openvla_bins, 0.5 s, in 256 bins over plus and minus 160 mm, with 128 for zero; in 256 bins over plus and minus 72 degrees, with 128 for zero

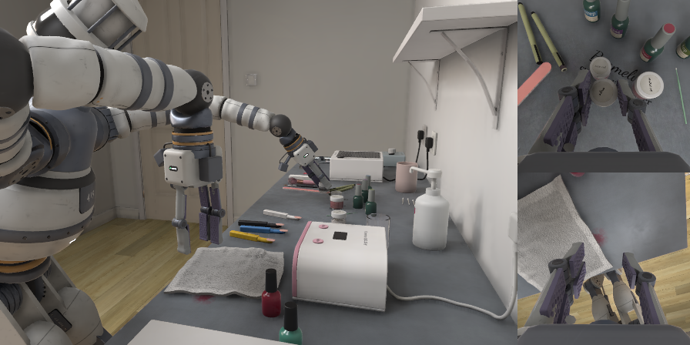R -100 105 620, 1 98 20, -60 17 -78, 48. L 206 30 1200, 62 73 28, 21 20 -96, 32. Camera 1096, -2 -98 -21

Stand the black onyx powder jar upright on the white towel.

128 128 128 129 192 142 101 93 122 68 129 150 133 48
